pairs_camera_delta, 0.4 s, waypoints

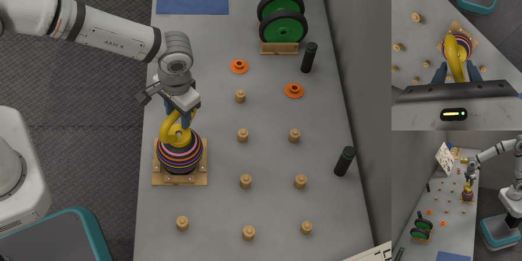R -43 -32 1187, 0 56 83, -68 -61 41, 45. Camera 2041, 0 -56 -83

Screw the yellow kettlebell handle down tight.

position x=+1 y=-23 z=-34 rotation rx=+0.0 ry=+0.1 rz=+0.2
